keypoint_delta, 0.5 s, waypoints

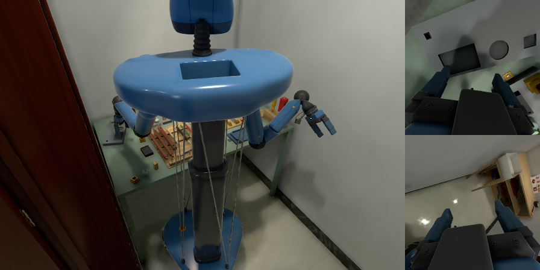R 630 760 991, 55 64 -53, 14 -70 -70, 94. L -558 994 1347, -9 100 -1, 35 4 93, 94. Base. Camera 1851, -1 61 79, 100 1 0

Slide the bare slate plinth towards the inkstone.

R500500500 L500526500 B500500500
